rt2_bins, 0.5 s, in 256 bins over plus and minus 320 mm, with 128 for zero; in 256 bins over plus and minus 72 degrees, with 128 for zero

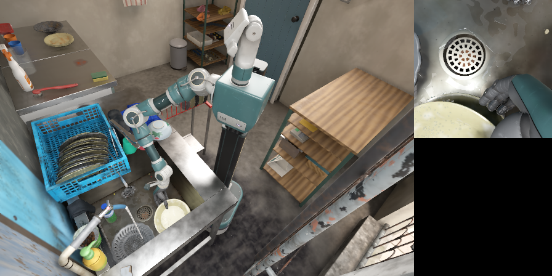R 392 -169 76, 35 61 -71, -7 -74 -67, 57, tips 15 14 125, 21 86 125, 4 87 125, -12 87 122, -21 43 101. Base. Camera 771 194 1251, -61 -26 -75, -48 87 9

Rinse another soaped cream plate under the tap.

0 128 131 131 140 127 142 102 128 128 128 128 128 128 128 128 128 128 128 128 128 128 128 128 128 128
